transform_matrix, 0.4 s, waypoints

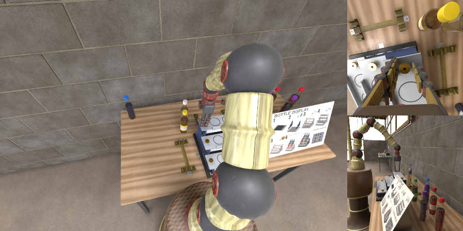R 446 -288 968, 0 0 -100, 88 -47 0, 33. Base. Camera 42 150 1714, 55 -32 -77, -50 -87 0
matrix: 0.470 0.883 0.000 0.446 0.883 -0.470 -0.004 -0.288 -0.003 0.002 -1.000 0.968; gripper: 0.033
base: 0.000 0.000 0.000

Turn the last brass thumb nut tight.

matrix: 0.162 0.987 -0.001 0.446 0.987 -0.162 -0.003 -0.287 -0.003 -0.001 -1.000 0.967; gripper: 0.012
